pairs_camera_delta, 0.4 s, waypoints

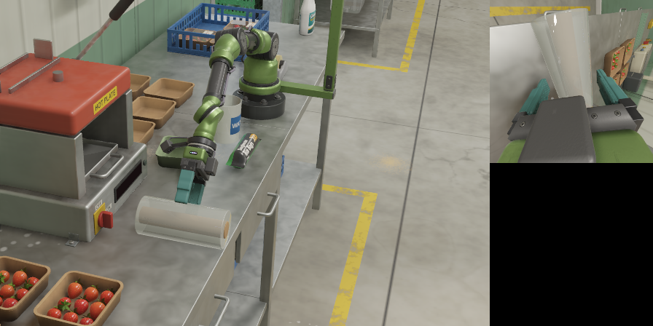R -131 93 1658, -21 94 -28, -15 -31 -94, 94. Camera 938, 4 -88 -47

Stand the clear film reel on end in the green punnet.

position x=-7 y=+34 z=-9 rotation rx=-0.1 ry=-0.2 rz=-0.1
